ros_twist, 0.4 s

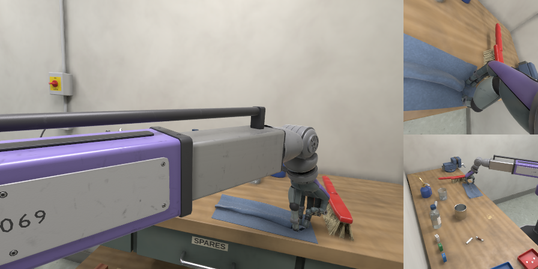R 594 -481 22, -20 1 -98, 81 -56 -18, 28, tips 15 26 122, 24 69 123, 7 69 123, -9 31 78, -18 32 70. Camera 70 -331 310, 96 22 -16, 23 -97 7

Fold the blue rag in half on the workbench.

twist: {linear: {x: -0.005, y: 0.003, z: -0.004}, angular: {x: -0.13, y: -0.19, z: 0.00}}
gripper: {position: 0.019}
thumb: {thumb_x: 0.000, thumb_y: 0.010, thumb_z: -0.003}
index: {index_x: -0.001, index_y: -0.011, index_z: -0.001}
middle: {middle_x: 0.000, middle_y: -0.002, middle_z: -0.002}
ring: {ring_x: 0.000, ring_y: 0.000, ring_z: 0.000}
little: {little_x: 0.000, little_y: 0.000, little_z: 0.000}
